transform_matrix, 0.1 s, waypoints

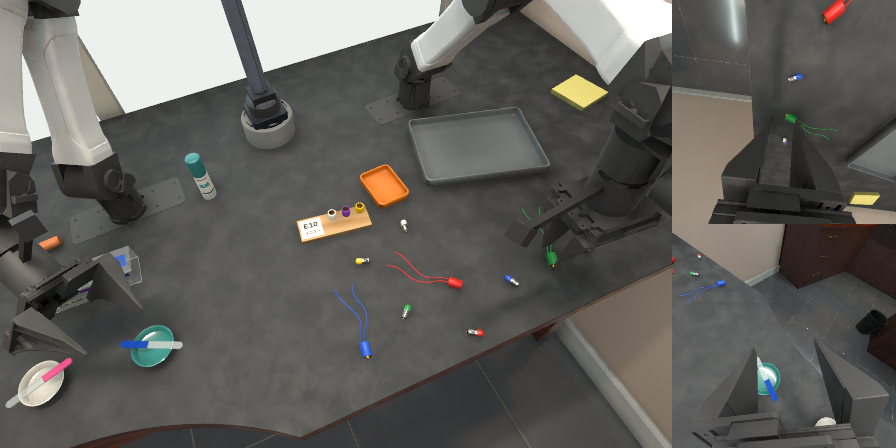R 355 -313 127, 80 37 -48, 57 -73 39, 75. L 501 236 80, 6 8 -100, -99 16 -5, 28. Camera 646 -129 574, -54 21 -82, 44 90 -6
right matrix: 0.205 0.568 0.797 0.355 0.579 -0.727 0.368 -0.313 0.789 0.387 -0.478 0.127; gripper: 0.075
left matrix: -0.151 -0.987 0.059 0.501 -0.985 0.155 0.078 0.236 -0.086 -0.046 -0.995 0.080; gripper: 0.028

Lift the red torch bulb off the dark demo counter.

left matrix: -0.230 -0.970 0.080 0.511 -0.958 0.240 0.157 0.214 -0.171 -0.040 -0.984 0.078
